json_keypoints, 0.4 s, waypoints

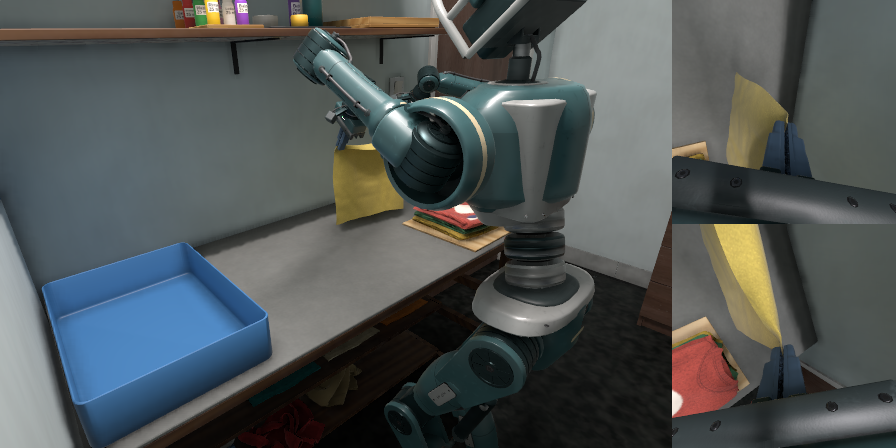R 538 -299 302, 52 -11 -85, 83 -15 53, 2. L 575 -53 303, 54 -10 -84, 82 -15 55, 2. Base. Camera -334 763 570, 70 -60 -40, -66 -75 -4
{"right": {"points": [475.6, -285.4, 403.6, 528.7, -297.0, 296.1, 547.3, -300.3, 307.9]}, "left": {"points": [510.6, -40.7, 403.5, 584.1, -54.5, 308.9, 565.8, -51.1, 296.8]}, "base": [0.0, 0.0, 0.000]}

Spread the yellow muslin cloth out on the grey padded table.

{"right": {"points": [475.5, -285.9, 403.4, 529.6, -297.6, 296.5, 546.3, -300.6, 307.2]}, "left": {"points": [510.3, -40.9, 403.5, 583.0, -54.5, 308.5, 566.5, -51.4, 297.6]}, "base": [7.2, 61.0, -0.026]}
